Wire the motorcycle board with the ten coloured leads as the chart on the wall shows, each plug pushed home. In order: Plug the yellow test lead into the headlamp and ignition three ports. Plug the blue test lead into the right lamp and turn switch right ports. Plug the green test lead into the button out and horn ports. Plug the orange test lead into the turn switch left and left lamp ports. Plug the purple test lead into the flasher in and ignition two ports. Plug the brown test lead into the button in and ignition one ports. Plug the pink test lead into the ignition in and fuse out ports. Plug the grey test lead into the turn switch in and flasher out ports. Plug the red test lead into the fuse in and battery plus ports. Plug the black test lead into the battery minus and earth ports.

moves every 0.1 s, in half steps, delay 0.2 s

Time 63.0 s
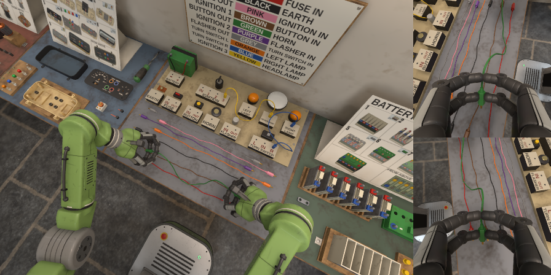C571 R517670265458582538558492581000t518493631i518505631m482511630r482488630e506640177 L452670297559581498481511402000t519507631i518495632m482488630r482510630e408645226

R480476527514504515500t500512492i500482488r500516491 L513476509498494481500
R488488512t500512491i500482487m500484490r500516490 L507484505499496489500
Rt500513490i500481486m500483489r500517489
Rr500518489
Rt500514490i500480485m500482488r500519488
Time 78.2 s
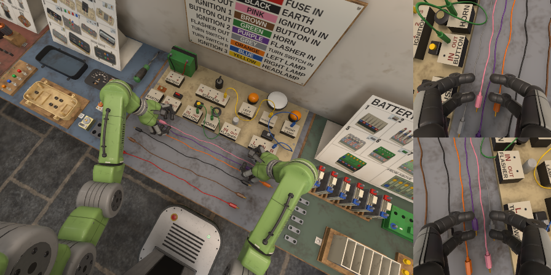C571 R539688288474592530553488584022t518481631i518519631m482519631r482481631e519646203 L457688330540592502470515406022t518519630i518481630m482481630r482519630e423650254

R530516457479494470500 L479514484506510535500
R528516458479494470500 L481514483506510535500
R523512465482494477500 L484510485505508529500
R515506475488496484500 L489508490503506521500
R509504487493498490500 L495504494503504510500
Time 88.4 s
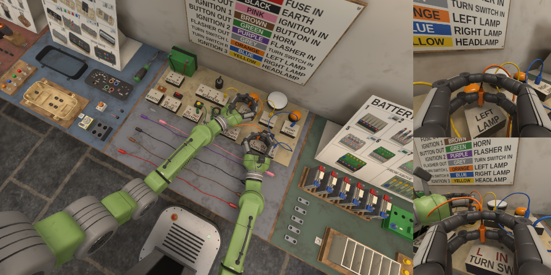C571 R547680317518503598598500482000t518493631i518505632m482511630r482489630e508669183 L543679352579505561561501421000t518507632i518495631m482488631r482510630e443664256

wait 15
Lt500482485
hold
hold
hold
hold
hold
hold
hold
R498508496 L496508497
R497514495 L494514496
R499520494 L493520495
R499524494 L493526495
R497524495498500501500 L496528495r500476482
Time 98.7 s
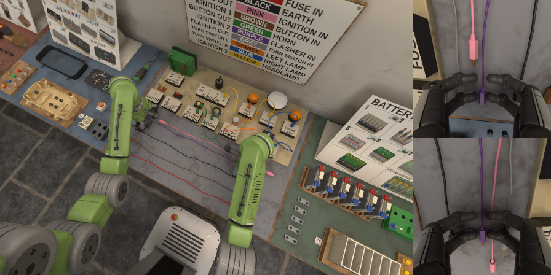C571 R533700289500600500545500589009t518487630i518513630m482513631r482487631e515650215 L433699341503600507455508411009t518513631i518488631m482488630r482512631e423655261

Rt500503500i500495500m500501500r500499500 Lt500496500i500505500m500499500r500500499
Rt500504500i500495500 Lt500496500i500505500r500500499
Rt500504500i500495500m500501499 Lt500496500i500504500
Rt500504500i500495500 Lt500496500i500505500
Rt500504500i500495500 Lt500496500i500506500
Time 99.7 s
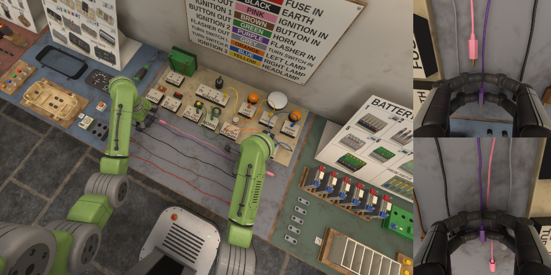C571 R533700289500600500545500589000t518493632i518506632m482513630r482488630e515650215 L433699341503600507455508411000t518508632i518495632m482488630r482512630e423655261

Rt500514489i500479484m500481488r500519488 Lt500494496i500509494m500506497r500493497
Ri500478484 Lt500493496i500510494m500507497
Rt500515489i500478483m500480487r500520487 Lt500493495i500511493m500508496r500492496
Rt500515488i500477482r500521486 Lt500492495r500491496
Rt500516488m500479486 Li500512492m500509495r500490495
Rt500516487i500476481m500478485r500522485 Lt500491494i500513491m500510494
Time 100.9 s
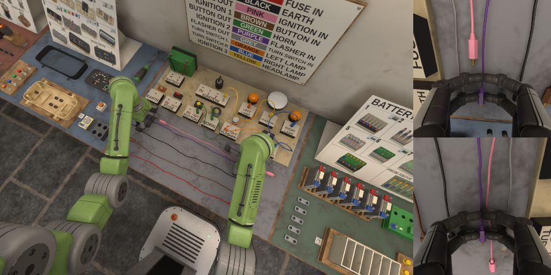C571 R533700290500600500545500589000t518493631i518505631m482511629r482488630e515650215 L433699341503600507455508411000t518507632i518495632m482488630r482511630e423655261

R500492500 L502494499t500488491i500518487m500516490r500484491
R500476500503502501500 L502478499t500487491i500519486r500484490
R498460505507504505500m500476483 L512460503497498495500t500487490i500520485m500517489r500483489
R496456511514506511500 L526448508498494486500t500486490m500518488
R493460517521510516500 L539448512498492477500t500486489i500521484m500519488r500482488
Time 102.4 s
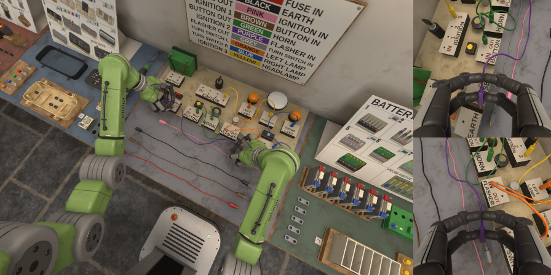C571 R527682305470582548569485570000t518493631i518505631m482511630r482488630e517652207 L463678351555584505482518403000t518507632i518495632m482488631r482510630e423646273

R490480525528514522500 L557488517495488467500
R490478525528514522500 L557488517495486467500
R490480525528516522500 L557488517498486468500
R490482525528516522500 L557486517498488468500
R490484525528514522500 L557486517497488466500
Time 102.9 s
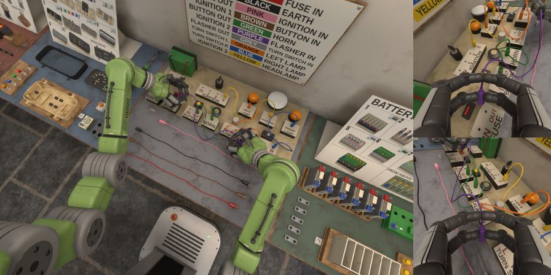C571 R524676313464562570581484556000t518493631i518505631m482511630r482488630e516656201 L478674357576565509498516401000t518507632i518495632m482488631r482510630e424647275

R488488526528514522500 L557488517497486466500
R486488527528514522500 L557490517498486468500
R488490526528514522500 L557492517498486468500
R488490526528514522500 L557494517497486466500
R488490526528514522500 L559496516495488467500
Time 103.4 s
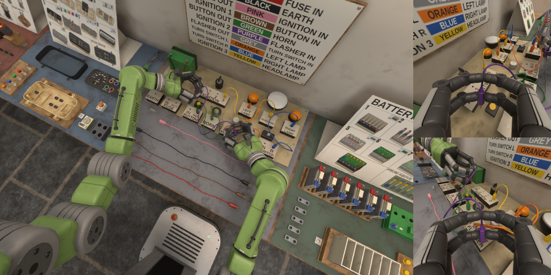C571 R521672322464532588591490541000t518493631i518505631m482511630r482489630e513660197 L495670363591538517515510402000t518507632i518495632m482488631r482510630e426650275

R489488528528514522500 L559496516498488468500
R490496525526514521500 L555504513497488470500
R489508523524512517500 L545518512498488472500
R492522515518510514500 L533528509499492480500
R496534506 L517538503500494491500
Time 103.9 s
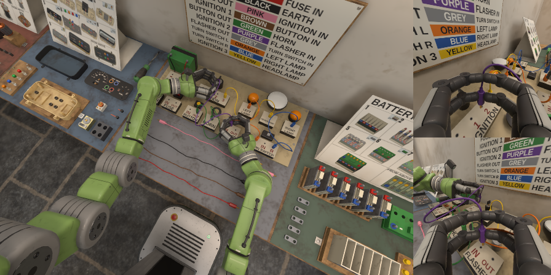C571 R518671329471508595596498529000t518493631i518505631m482511630r482489629e512665196 L508670367596516524524502403000t518507632i518495632m482488631r482510630e431651277

R498532501504502503500 L508532498
R498518501 L503520496
R496508502 L503508496
L501502497500500500500
L501502497
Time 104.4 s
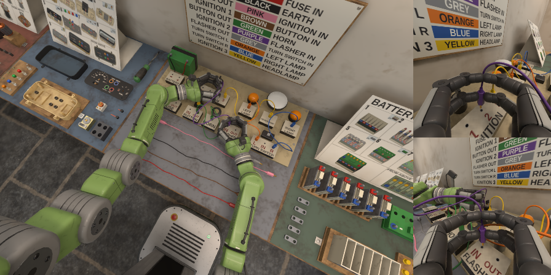C571 R518677331473503596596500527000t518493631i518505631m482511630r482489630e512667197 L511676368596512527527501404000t518507632i518495632m482488631r482510630e432652278

hold
R499500498
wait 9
Lt500481485
hold
hold
hold
hold
Ri500475479
hold
hold
hold
hold
R499502498 L501500497
R499504498 L500504496
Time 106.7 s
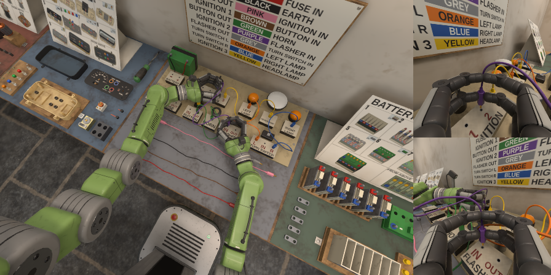C571 R518677331473503596596500527000t518493631i518505631m482511630r482489630e512667197 L511677368596512527527500404000t518507632i518495632m482488631r482510630e432652278

R499506498 L500506496
R499508498 L498506496
R500508496 L498506496
R500506496 L496508497
R501504497 L498506496
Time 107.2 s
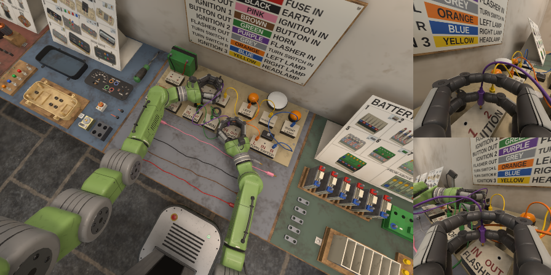C571 R517679331473503596596500527000t518493631i518505631m482511630r482489630e512667197 L511679368596512527527500404000t518507632i518495632m482488631r482510630e432652278

R501504497 L498504496
hold
Lm500526481
hold
hold
hold
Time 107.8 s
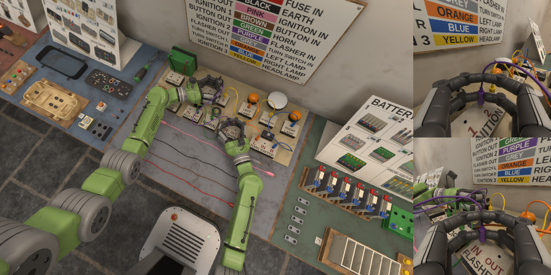C571 R517679331473503596596500527000t518493631i518505631m482511630r482489630e512667197 L511679368596511527527500404000t518507632i518495632m482488631r482510630e432652278

R500508496 L496508495
R502514495 L491514495
R502520495 L491520495
R500522496 L493522495i500528477r500475482
R499526494t500518486 L495526494
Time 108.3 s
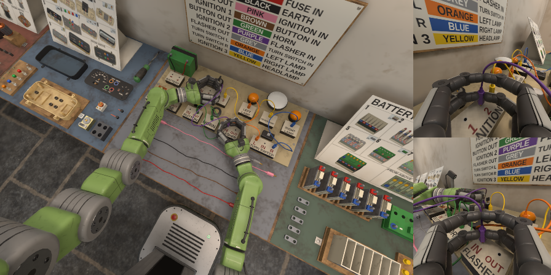C571 R518681330473502596596500527000t518493631i518505631m482511630r482488630e512667197 L510680367596511527527501404000t518507632i518495632m482488632r482510630e432652279

R499528494 L497528495m500526480
R500528496 L497528495t500481484i500528476
R501522497i500474479r500524482 L497524495
hold
hold
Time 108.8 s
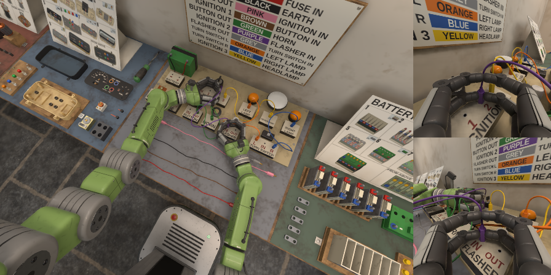C571 R518682330473502596596500527000t518493631i518505631m482511631r482489630e512668198 L510682367596510527527501404000t518507632i518495632m482488632r482510631e432652280

R501510497498500501500t500515488i500477482m500478484r500522485 L498510496498500501500t500483486i500525479m500524482r500478484
R501502497500500500500t500505493i500491491m500489491r500511492 L501500497500500500500t500494492i500511489m500513490r500489492
R501500497t500492498i500508498m500503498r500498499 L501498497t500507497i500493497m500499497r500504499
Rt500488500i500514500m500508500r500492501 Lt500512498i500486498m500493498r500509500
Rt500487501i500516501m500509501r500492501 Lt500513501i500484500m500492500r500510501
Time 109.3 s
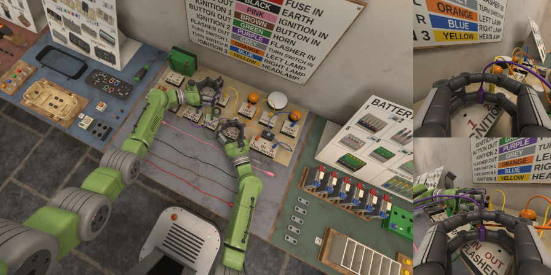C571 R518682330473502596596500527000t518491630i518506629m482511630r482488629e512668197 L510682367596510527527501404000t518508630i518495630m482488631r482510630e432653279

R500494496t500493501i500511502r500493502 L496496495t500508501i500489501m500493500
R505486478t500498500i500504501m500503501r500497501 L480486492t500502500m500497500r500503500
R511474457t500501500 L463474487t500499500i500499500
R521456441496496495500i500499500 L452454479502502504500m500501500
R530442437489492490500m500499500r500501500 L449440473502504508500
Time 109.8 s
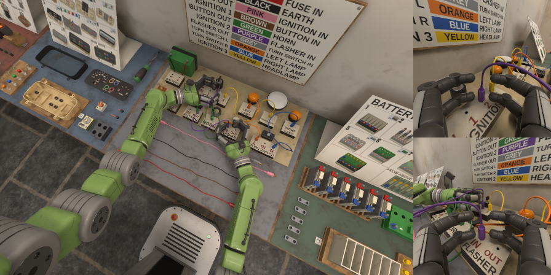C571 R519680326473502596596500527023t518480631i518520631m482520631r482480631e511668193 L506680366596510527527501404023t518520630i518481630m482480630r482519630e430654276

R537448442481488483500 L459440464502510519500
R540462454474486479500 L467452458502512528500
R543474460472484478500 L473468457503514534500
R544480461469484477500 L475482457502516537500
R543486460469484477500 L474488455502516537500
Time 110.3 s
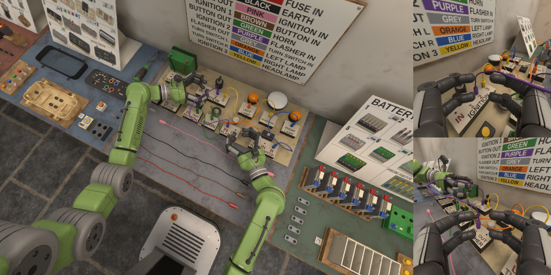C571 R528669313465523591592491537022t518481631i518519631m482519631r482481631e511663189 L496668357594528521519508402022t518519631i518481630m482481630r482519630e425655268

R543484460469484477500 L473488453502516537500
R540484459471484476500 L472488451504516536500
R540484459471484476500 L475486452504516536500
R541484460469484477500 L475488452503516539500
R539484461469484477500 L476488454502516537500
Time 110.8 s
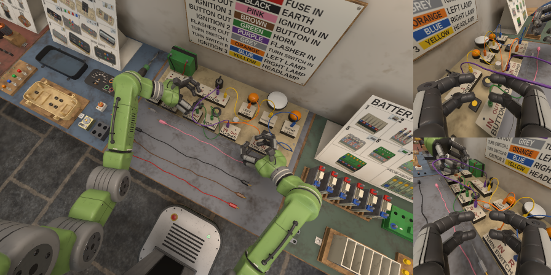C571 R538667302462552576584485552022t518481631i518519631m482519631r482481631e517658196 L488666345582556511504514401022t518519631i518481630m482481630r482519630e425652265

R534486468475486481500 L480490463501514530500
R524490475482490486500 L486492471500512522500
R512494488489494492500 L492496484
L497500493500502504500
L499500498
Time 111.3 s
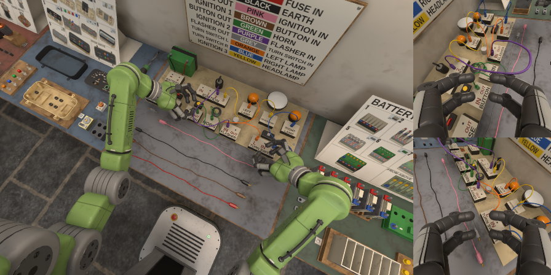C571 R546664295464570561576484563022t518481631i518519631m482519631r482481631e523652202 L483664337568573505491515402022t518519631i518481630m482481630r482519630e427648264

R499498498
B500501500
B497508500
B492520500
B486535500
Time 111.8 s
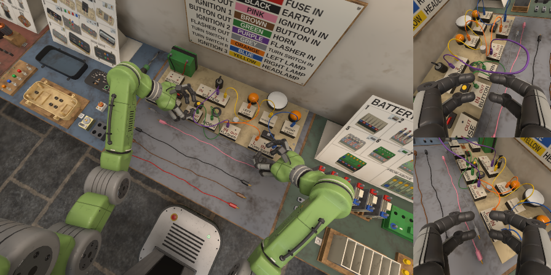C571 R545665295464571561576484564022t518481631i518519631m482519631r482481631e522651202 L483664337568574505491515402022t518519631i518481630m482481630r482519630e426648264

B481546500
B478554500
B478556500
B479554500
B481547500
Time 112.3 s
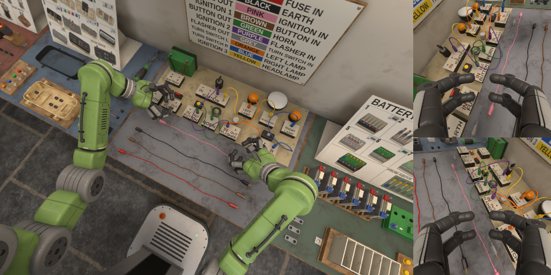C571 R519664297464571561575484564022t518481631i518519631m482519631r482481631e497651204 L456664339568573505491515402022t518519631i518481630m482481630r482519630e400648266

B486535500
B492521500
hold
hold
hold
